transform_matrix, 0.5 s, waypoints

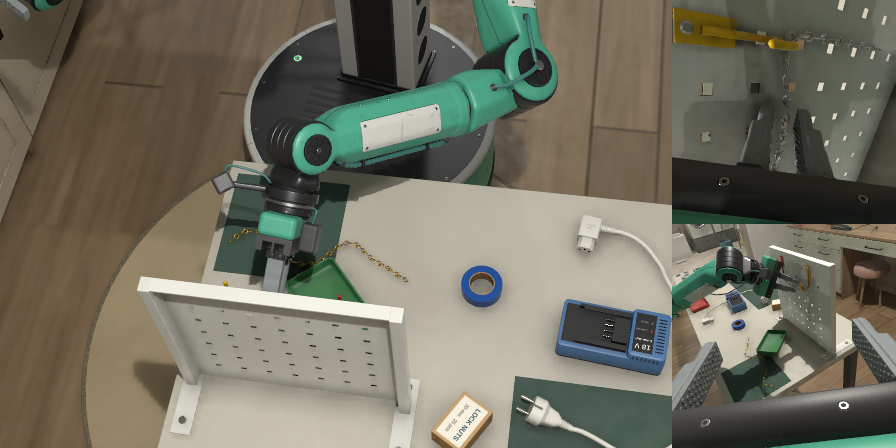R 664 -237 1215, 32 93 -19, 95 -32 1, 110. L 838 216 1040, 82 5 -57, -56 -10 -82, 18. Camera 1369 627 2332, -45 -25 -86, -35 93 -9
right matrix: 0.056 0.946 0.320 0.664 0.181 -0.325 0.928 -0.237 0.982 0.006 -0.189 1.215; gripper: 0.110
left matrix: 0.094 -0.561 0.822 0.838 -0.994 -0.099 0.046 0.216 0.055 -0.822 -0.567 1.040; gripper: 0.018

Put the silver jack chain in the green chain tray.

right matrix: 0.057 0.946 0.320 0.664 0.181 -0.325 0.928 -0.237 0.982 0.005 -0.189 1.216
left matrix: 0.094 -0.562 0.822 0.841 -0.994 -0.099 0.046 0.217 0.055 -0.822 -0.567 1.037; gripper: 0.000
